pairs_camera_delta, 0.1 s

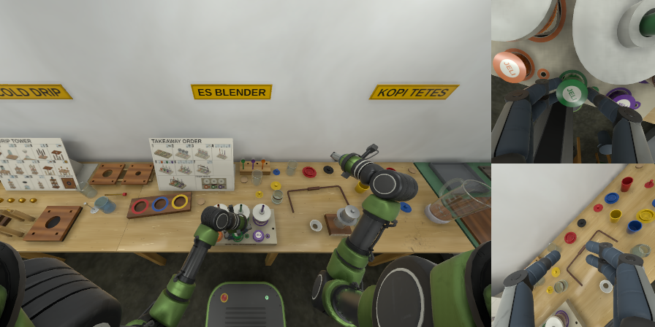R 365 3 675, 25 -4 97, 76 62 -17, 38, tips 0 -28 146, 12 27 147, -12 27 147. L -35 310 803, 0 62 79, 97 -20 16, 32, tips 0 25 145, 12 -24 146, -12 -25 146. Base. Head 0 52. Camera 896, 0 -62 -78

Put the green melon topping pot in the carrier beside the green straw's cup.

R: position x=+0 y=+0 z=+0 grip=-1 thumb thumb_x=+0 thumb_y=+0 thumb_z=+0 index index_x=+0 index_y=+0 index_z=+0 middle middle_x=+0 middle_y=+0 middle_z=+0 | L: position x=+0 y=+8 z=+10 rotation rx=+0.1 ry=+0.0 rz=+0.0 grip=-15 thumb thumb_x=+0 thumb_y=-7 thumb_z=-2 index index_x=+0 index_y=+7 index_z=-2 middle middle_x=+0 middle_y=+5 middle_z=-2
